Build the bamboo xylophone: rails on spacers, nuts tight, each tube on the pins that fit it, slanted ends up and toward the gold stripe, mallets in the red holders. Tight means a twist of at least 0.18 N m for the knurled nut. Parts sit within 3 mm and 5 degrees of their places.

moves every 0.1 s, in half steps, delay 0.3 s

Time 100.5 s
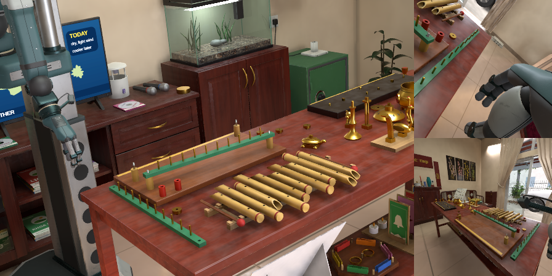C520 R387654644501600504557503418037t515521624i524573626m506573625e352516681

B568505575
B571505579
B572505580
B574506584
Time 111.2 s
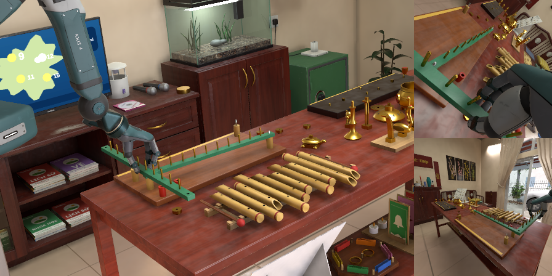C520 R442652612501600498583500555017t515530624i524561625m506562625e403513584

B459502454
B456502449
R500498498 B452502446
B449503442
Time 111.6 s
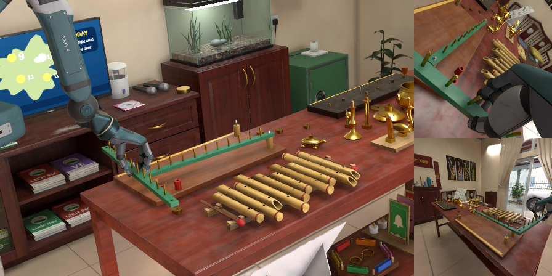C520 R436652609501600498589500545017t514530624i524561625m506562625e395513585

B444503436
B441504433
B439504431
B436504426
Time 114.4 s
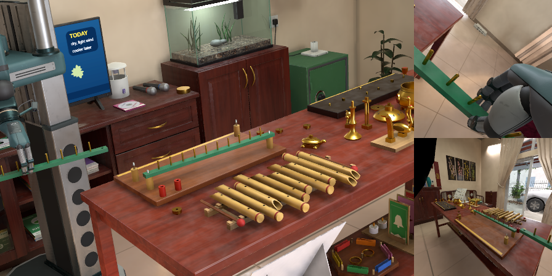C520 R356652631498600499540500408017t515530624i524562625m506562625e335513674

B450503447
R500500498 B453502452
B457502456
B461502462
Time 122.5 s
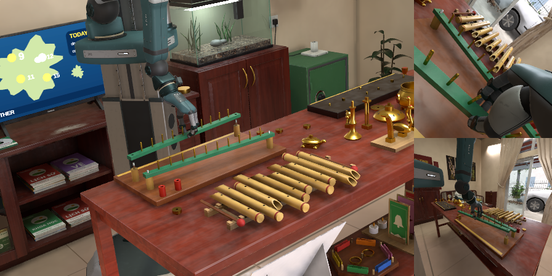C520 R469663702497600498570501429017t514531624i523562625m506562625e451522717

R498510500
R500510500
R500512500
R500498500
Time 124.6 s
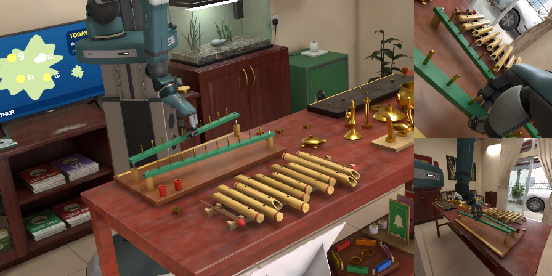C520 R469663702498600499569500428017t514530624i523562625m506562625e451522717

hold
hold
R498496502
hold
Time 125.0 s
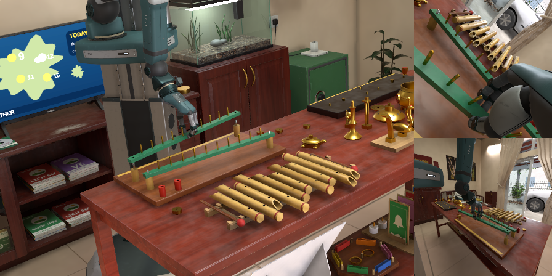C520 R469662701499600498568499427017t514530624i523562625m506562625e451522717

hold
hold
R500502502
R502506502
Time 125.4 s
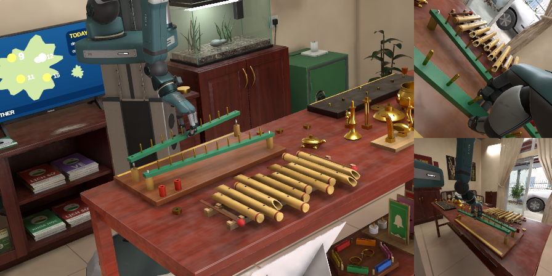C520 R469662702499600498568499427017t514530624i523562625m506562625e450521717

R502508502
R502510502
R500512502
R500512500
R500510500
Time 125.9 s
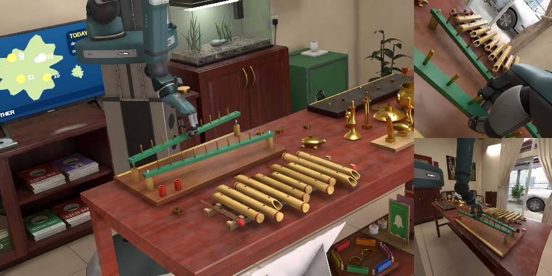C520 R469663702499600499568499427017t514530624i523562625m506562625e451522716

R500510500
R500498500
hold
hold
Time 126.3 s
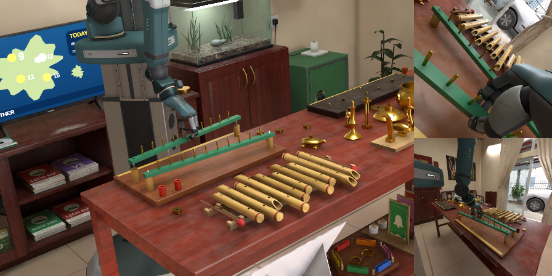C520 R469665702499600498568499427016t514530624i523562625m506562625e452525715

R500500502
hold
hold
R500496500
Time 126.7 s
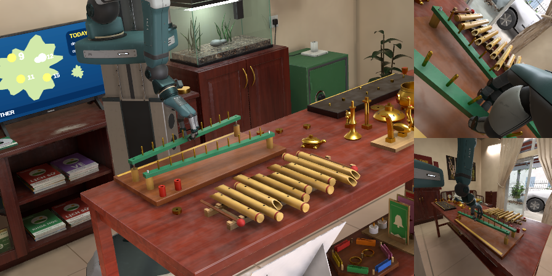C520 R469665702499600499568499427017t514530624i523562625m506562625e452525716

R500492502
R500492502
R500492500t503520493i499489496
hold
hold
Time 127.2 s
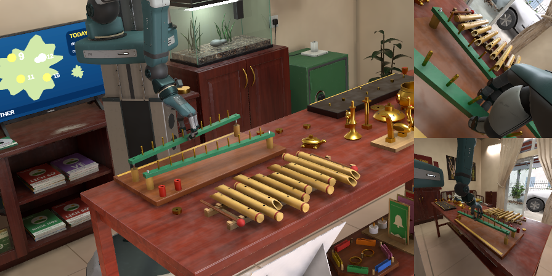C520 R469664702499600499568499427017t514530624i523562625m506562625e452524716

hold
R500494502
R500488500
hold
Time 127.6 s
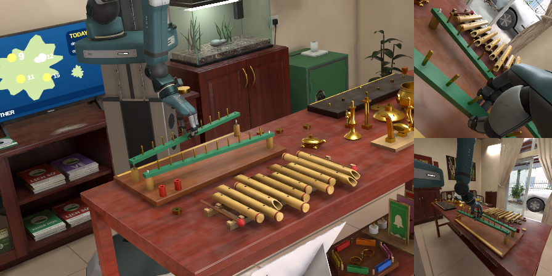C520 R469663702499600499568499427016t514530624i524562625m506562625e451523716

hold
hold
R498496500
R498494500
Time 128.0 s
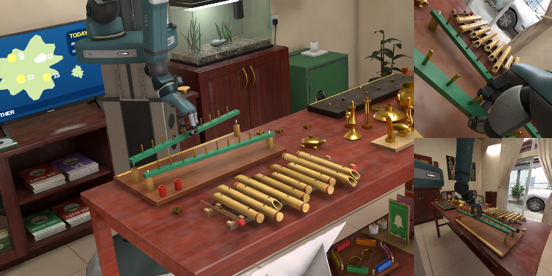C520 R469662702499600499568499427016t514530624i524562625m506562625e451522717

R498494498500502500500
R498494498
hold
hold
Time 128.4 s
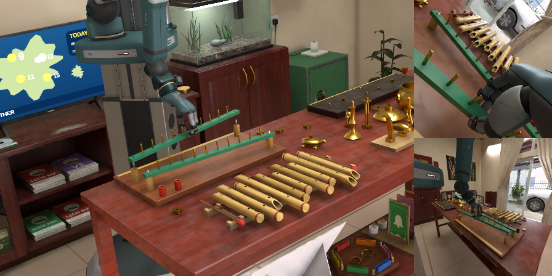C520 R469661702499600499568500427016t514530624i524562625m506562625e450521717

hold
R500500500502502500500
R500500498
hold
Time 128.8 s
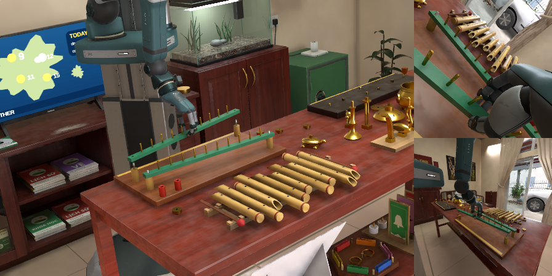C520 R469661702499600499568500426016t514530624i524562625m506562625e450520717

hold
hold
R498502500t504520493
R498506500
R498510500498500498500
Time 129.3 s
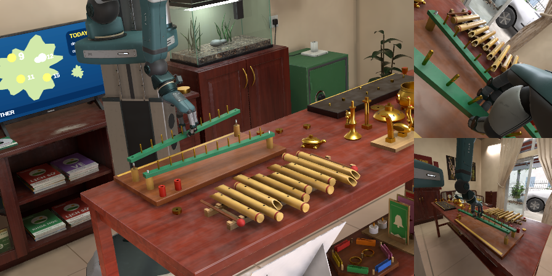C520 R469661701499600500567500426016t514530624i524562625m506562625e450520717

R498510498
R498510498
R498510500
R500512500
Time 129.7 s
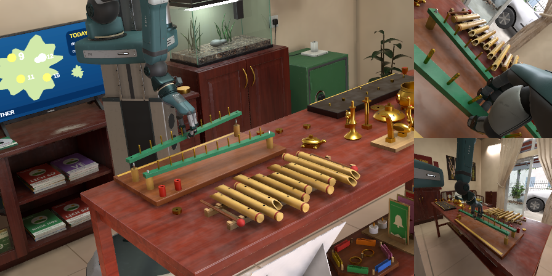C520 R469663701500600499567499426017t515530624i524562625m506562625e451523716

R500512500
R500512500
R500498500
hold
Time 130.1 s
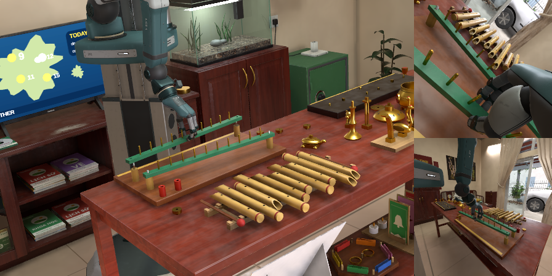C520 R468665701500600499567499426016t515530624i524562625m506562625e451524715

R500500500
hold
hold
hold
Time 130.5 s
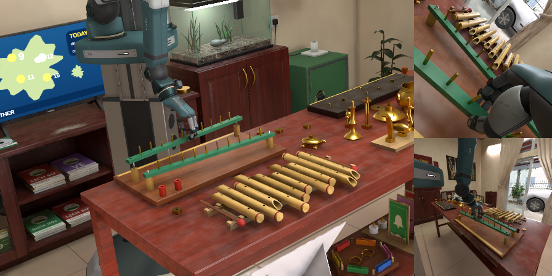C520 R469665701500600499567499426016t515530624i524562625m506562625e451525715

R500494500t502520494m500491497
R500490502
R500490502
hold
hold
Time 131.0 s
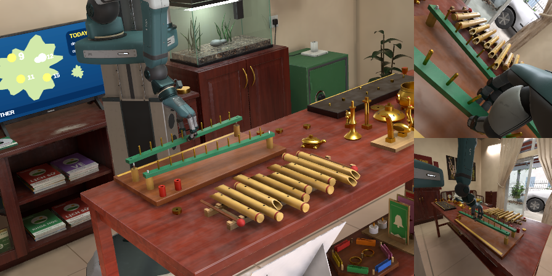C520 R468664701500600499567499426017t515530624i524562625m506562625e451524715

hold
R500494500
R500488500
hold
hold
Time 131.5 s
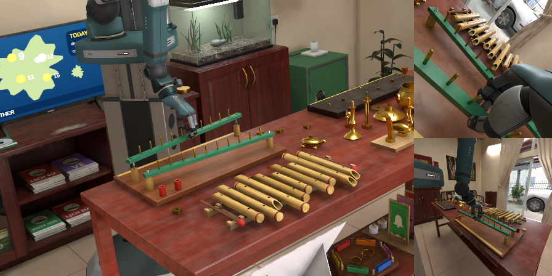C520 R468664701500600499567499426017t515530624i524562625m506562625e451523716

hold
R498494500
R498488500
hold
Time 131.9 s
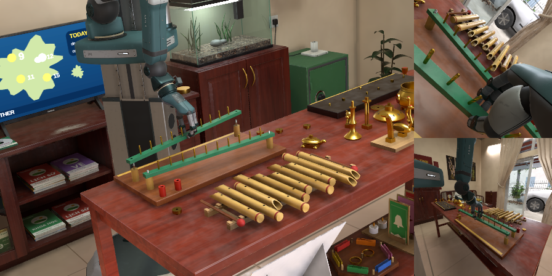C520 R469662701500600499567499426017t515530624i524562625m506562625e450522716

R500496500
hold
hold
R500500500
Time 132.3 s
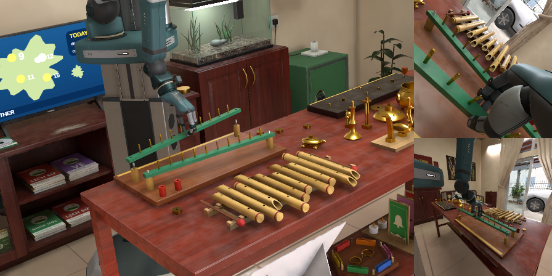C520 R468661701500600499567499426017t515530624i524562625m506562625e450520717

R502502500500498502500
R502502502500496502500
R502500502500496502500
hold
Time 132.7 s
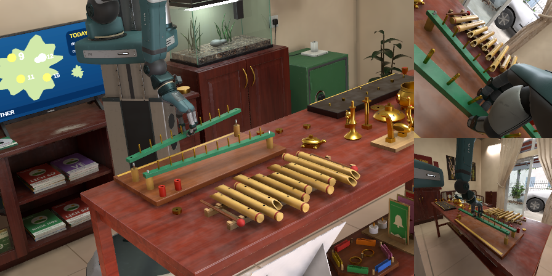C520 R469661701500600499567499426017t515530624i524562625m506562625e450520717

R500500500
R500500500
Rt501521493
hold
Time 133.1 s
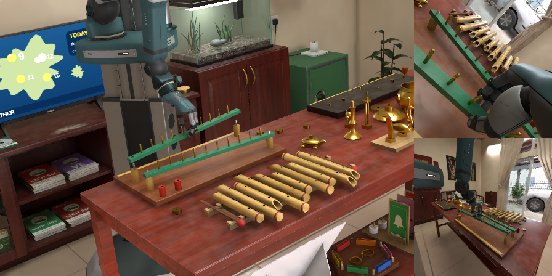C520 R469661701499600498568500427017t515530624i524562625m506562625e450521717

R500500500498498500500
R498500500
hold
hold
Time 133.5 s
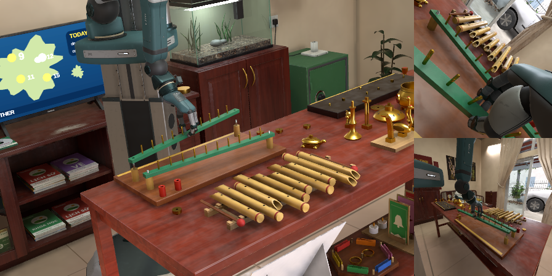C520 R469661701499600498569500427017t514530624i524562625m506562625e450521717

hold
R500498500
R500496500502500500500
R500492502502502500500
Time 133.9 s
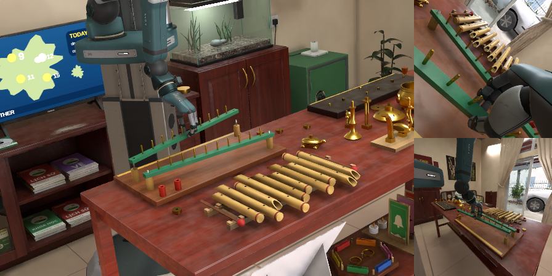C520 R469661701499600498569499428017t514530624i524562625m506562625e450521717

R500490502504504498500
hold
R498496500502502500500
hold
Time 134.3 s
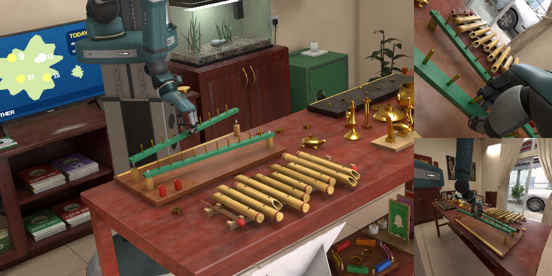C520 R469660702499600499568500427017t514530624i524562625m506562625e450519718

R500496500
hold
hold
R500500498
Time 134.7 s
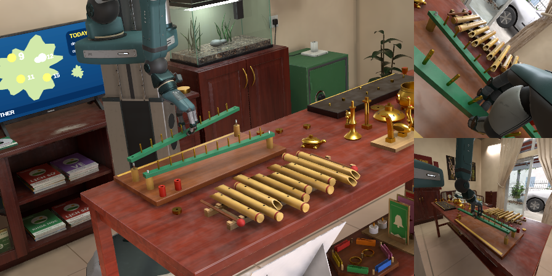C520 R469660702499600500567501426017t514530624i524562625m506562625e449519718

R500500496500502498500
R500500498t503520493m500490495
hold
hold
R500502500
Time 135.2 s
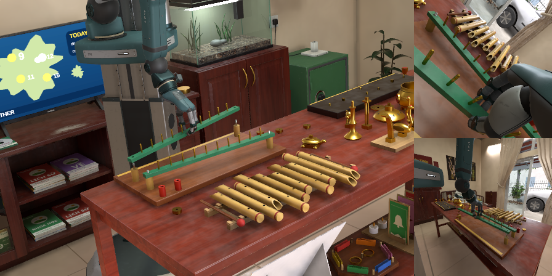C520 R469660701499600500567501425017t514530624i524562625m506562625e449519718

R498506500
R498510502500498502500
R498512502
R500512502
